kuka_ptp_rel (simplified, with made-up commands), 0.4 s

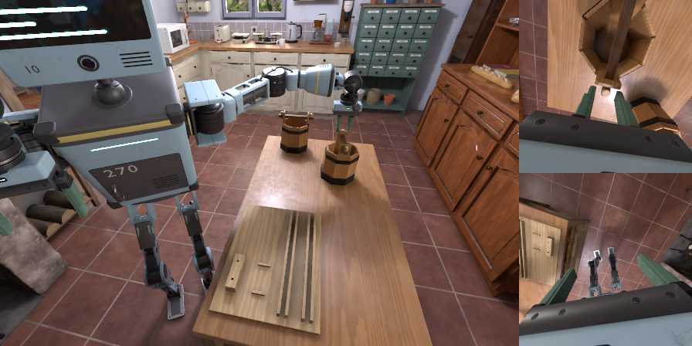R joints 127 27 -67 103 -70 115 -98, 417 -113 1184, 0 0 -100, 0 -100 0, 110. L joints 102 122 -83 62 -83 90 91, 35 832 1001, 0 1 -100, -49 -87 -1, 34. Torso joints 435. Base. Camera 836 159 1510, -75 26 -61, 34 94 -2

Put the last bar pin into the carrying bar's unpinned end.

R: PTP_REL {A1 0.17, A2 0.09, A3 0.14, A4 0.09, A5 0.14, A6 0.09, A7 0.08}
L: PTP_REL {A1 -3.50, A2 2.24, A3 8.79, A4 -0.04, A5 -0.70, A6 6.36, A7 -1.15}
SET_torso({t1 -0.8})
